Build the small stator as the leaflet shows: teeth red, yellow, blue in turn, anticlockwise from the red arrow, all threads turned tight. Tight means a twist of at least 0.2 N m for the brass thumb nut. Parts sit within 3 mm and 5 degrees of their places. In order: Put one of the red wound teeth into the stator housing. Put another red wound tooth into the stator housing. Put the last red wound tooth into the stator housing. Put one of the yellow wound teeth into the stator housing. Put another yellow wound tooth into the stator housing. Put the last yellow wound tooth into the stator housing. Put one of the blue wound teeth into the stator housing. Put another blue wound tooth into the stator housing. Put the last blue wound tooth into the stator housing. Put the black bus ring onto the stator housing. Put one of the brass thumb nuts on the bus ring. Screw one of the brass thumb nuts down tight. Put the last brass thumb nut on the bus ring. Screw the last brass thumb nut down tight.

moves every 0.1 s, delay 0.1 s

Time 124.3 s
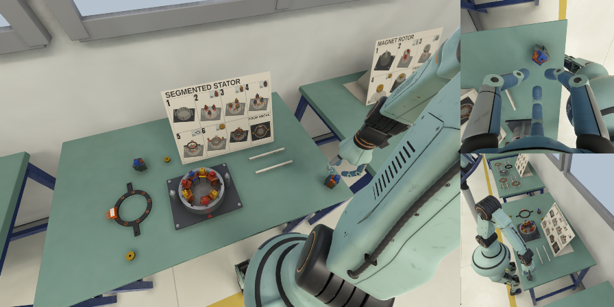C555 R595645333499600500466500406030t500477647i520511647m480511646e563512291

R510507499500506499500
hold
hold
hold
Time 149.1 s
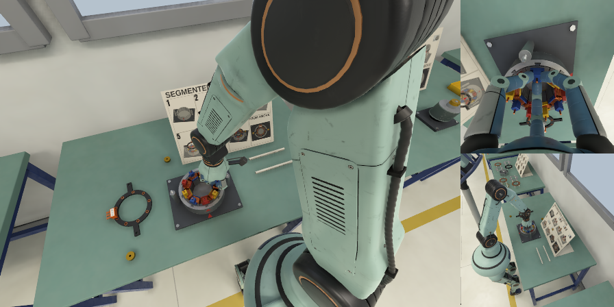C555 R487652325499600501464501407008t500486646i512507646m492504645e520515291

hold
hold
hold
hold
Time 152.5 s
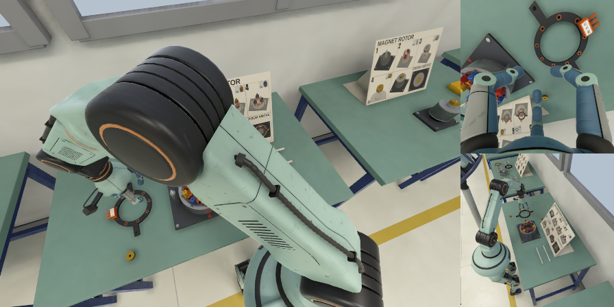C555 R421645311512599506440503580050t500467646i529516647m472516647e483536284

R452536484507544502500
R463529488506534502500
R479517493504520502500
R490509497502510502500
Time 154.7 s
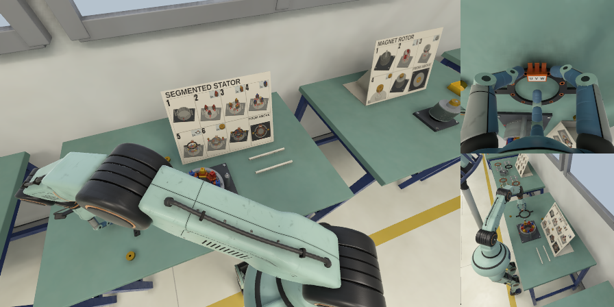C555 R398669304516598507510491599050t500467646i529517647m472516647e463566281

Rt500504501i495497500m505498500
hold
Rt500504500m505498500
Rt500506500i495497500m504497500
Rt500506500i495497500m504497500
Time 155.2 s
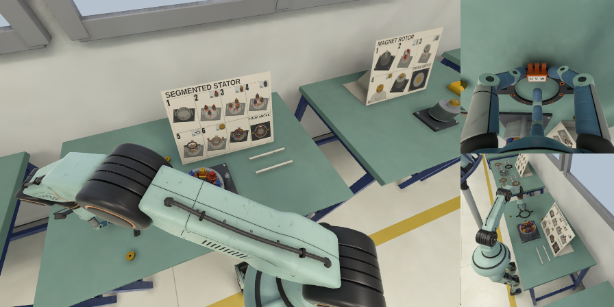C555 R398669303516598507510491599040t500471647i524514647m476514647e463566281

Rt500505500m504497500
Rt500500499i500500499m505497500
Rt500499499m505497500
Rm505497500
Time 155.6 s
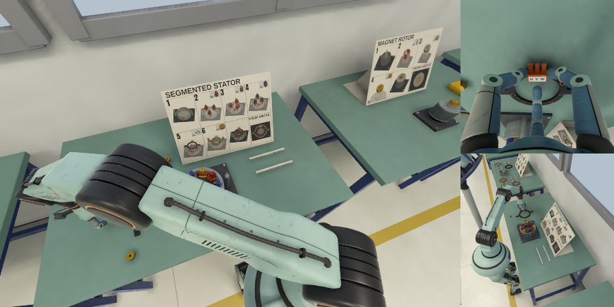C555 R398669303516598507510491599034t500474647i522513647m480511647e463566281

Rm505497500
Rm505497500
Rm505497500
Rm505497500
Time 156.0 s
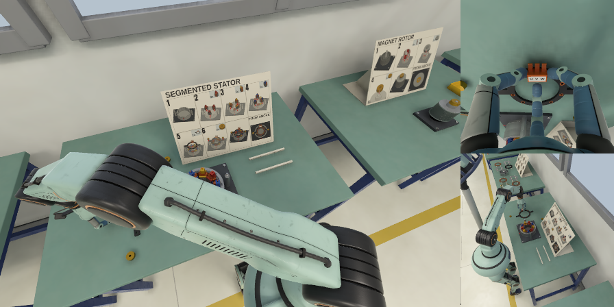C555 R398669304516598507510491599031t500473647i523514646m486508647e463566281

Ri501500500m505497499
Rm505497499
Rm505497500
Rm504498500
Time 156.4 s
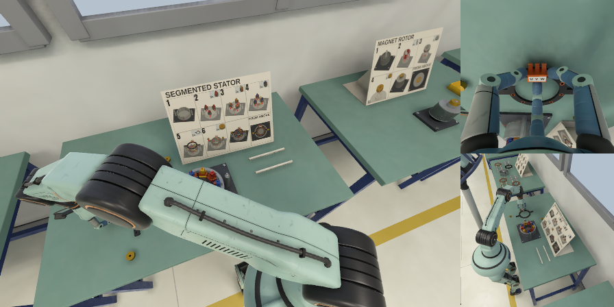C555 R398669304516598507510491599027t500473647i524514646m492505646e463566281

Rt500501500i499499500m501500500
Rt500507498i492495497m507496495
Rt500509497i489494496m509495493
Rt500509497i489493496m510494493
R500496500t500510496i487492494m511493492
R500488500t500512495i486491493m513492490
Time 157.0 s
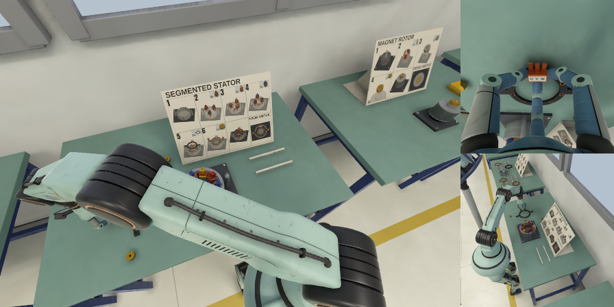C555 R398669303516598507510491599021t500475646i522513646m495503645e463566281

R500473500
R501459500m513493491
R503450501500502500500t500513495i485489493m515492489
R508448504500505500500t500514494i483488491m517490487
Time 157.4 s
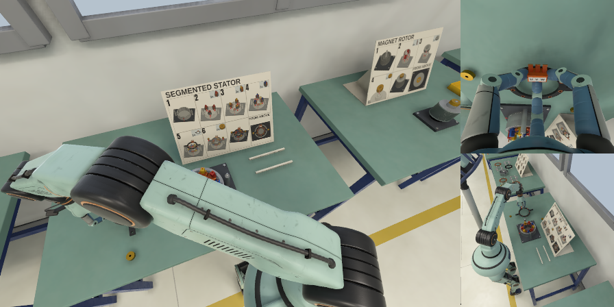C555 R398659304516599507510491599020t500476646i520513645m495502645e466560281

R520450511500513501500t500516493i481486490m519489485
R534457518499522501500
R546471525498531501500
R554486528498536501500i482486490
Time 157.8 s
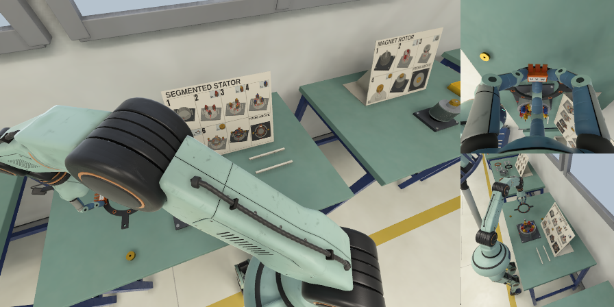C555 R409636309514599502535493594019t500476646i520513645m496502645e480540285

R559495530498539500500
R559498529498539499500
R559500527497539498500
R560500526497539497500
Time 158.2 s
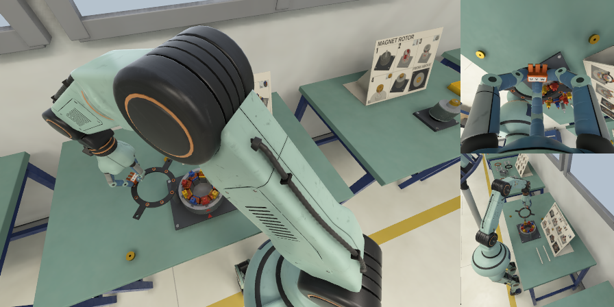C555 R431634320512599493576495564019t500476646i520513645m496502645e492530290

R560500526497539495500
R557500524497538494500
R550501521497533494500m518491486
R541502516497527495500
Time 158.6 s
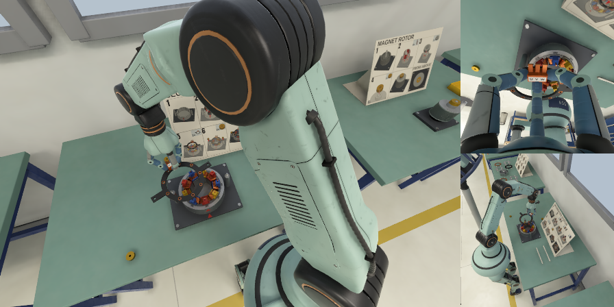C555 R457634331510598482599492511019t500476646i520513645m496502645e506524296

R526508510498517496500
R513513505499508497500
R504514502i482485490
R500510501
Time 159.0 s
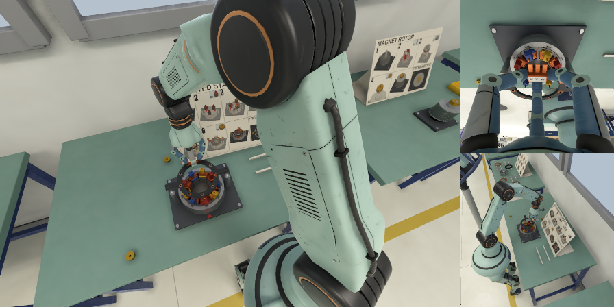C555 R469637336509597476598487483019t500476645i520513645m496502645e511523300

R500505500500500500500
hold
hold
hold
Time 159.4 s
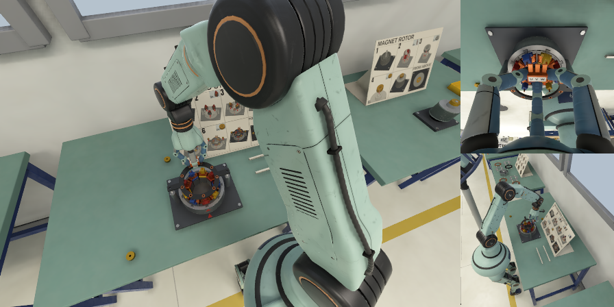C555 R470640336509597476597487482019t500476646i520513645m496502645e510524301

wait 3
R500500500499500500500
R500500500497499500500t500517493i483484490m518491487
R500501500497499500500
R499502500498499500500
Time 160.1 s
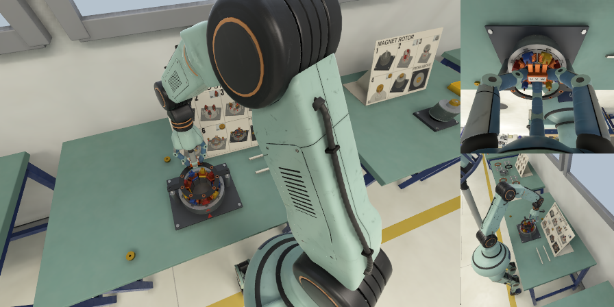C555 R470640336509596474598486484019t500476646i521513645m496502645e510525302

R500503499498499500500
R500503499
R500502500
R500501500
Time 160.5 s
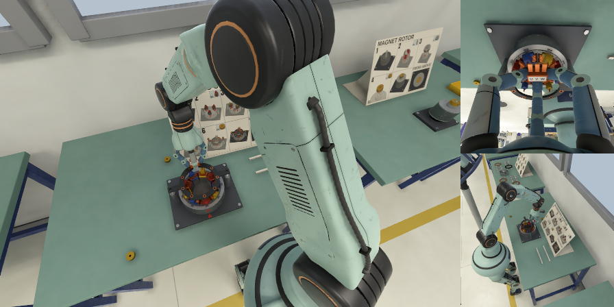C555 R469641336509596472598486485019t500476646i521512645m496502645e509526303

hold
R500500500
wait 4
Rt500517492i482484489m516491487
hold
hold
hold
R500500500499501499500
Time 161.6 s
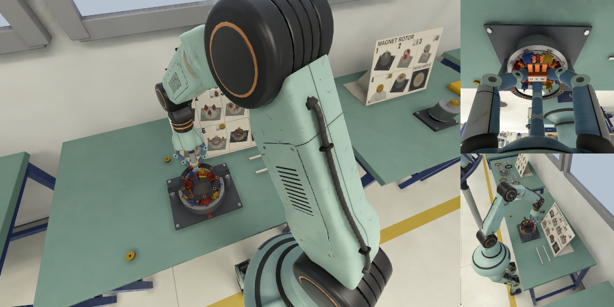C555 R469642336509596472598486485019t500476645i521512645m496502645e509526303

R500501500499502499500
R500501500
R500502500
R500503500
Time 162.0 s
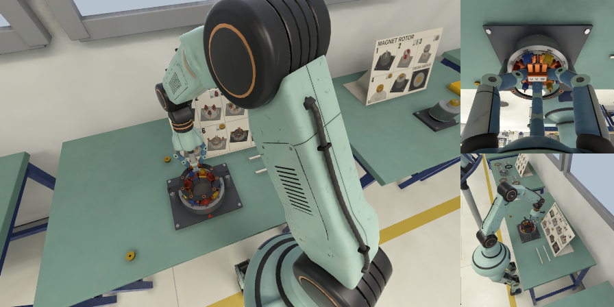C555 R469643336510595471597485483019t500476645i521512645m496502645e509527304

R500503500
R500503500
R501503500
R500504500
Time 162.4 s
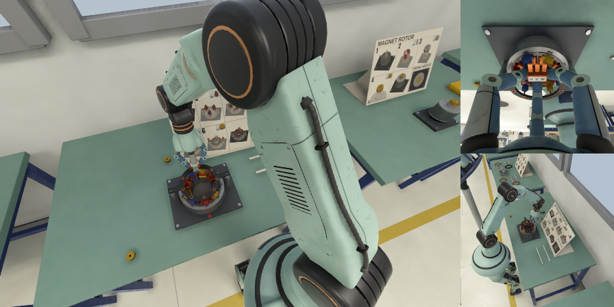C555 R469644336510595471597485483019t500476645i521512645m496502645e508527304

R500504500
R500504500m516491488
R500504500
R500503500
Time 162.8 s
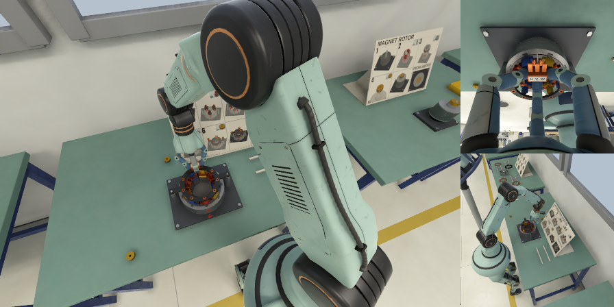C555 R469646336510595471597485483019t500476645i521512645m496502645e508528305

R500502500
R500502500
hold
hold
